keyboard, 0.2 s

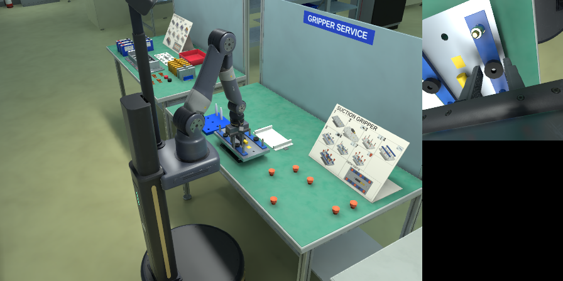R 80 1050 1593, 0 100 0, -89 0 -45, 37. Base. Camera 1140, -3 54 84, 100 5 0

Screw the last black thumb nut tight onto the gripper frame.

> a1 q24
